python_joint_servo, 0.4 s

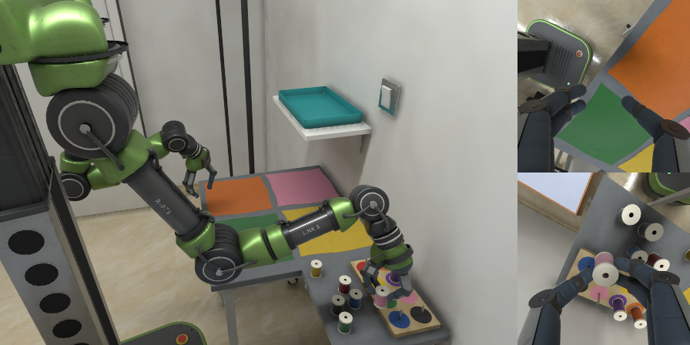R joints 16 21 91 -30 -85 -133, 591 -424 119, 0 0 -100, -38 93 0, 23, tips 0 -20 145, 12 21 146, -12 19 147. L joints -17 -27 144 -23 -84 -147, 328 191 132, 0 0 -100, 94 34 0, 46, tips 0 32 146, 12 -31 147, -12 -31 147. Torso joints 620. Base. Camera 106 -830 777, 34 80 -50, 91 -41 -3
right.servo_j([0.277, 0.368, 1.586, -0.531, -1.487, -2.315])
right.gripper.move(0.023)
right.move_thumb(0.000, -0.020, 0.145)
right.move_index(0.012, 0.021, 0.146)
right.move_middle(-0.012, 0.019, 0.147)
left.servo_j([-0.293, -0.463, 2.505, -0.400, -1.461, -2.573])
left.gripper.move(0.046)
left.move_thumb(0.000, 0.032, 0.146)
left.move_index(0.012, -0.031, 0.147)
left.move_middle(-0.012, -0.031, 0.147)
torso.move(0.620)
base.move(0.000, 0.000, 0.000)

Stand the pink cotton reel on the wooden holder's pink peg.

right.servo_j([0.207, 0.625, 1.176, -0.582, -1.415, -2.152])
right.gripper.move(0.008)
right.move_thumb(0.000, -0.012, 0.143)
right.move_index(0.012, 0.016, 0.145)
right.move_middle(-0.012, 0.012, 0.145)
left.servo_j([-0.293, -0.464, 2.506, -0.400, -1.460, -2.573])
left.gripper.move(0.047)
left.move_thumb(0.000, 0.033, 0.146)
left.move_index(0.012, -0.031, 0.146)
left.move_middle(-0.012, -0.031, 0.146)
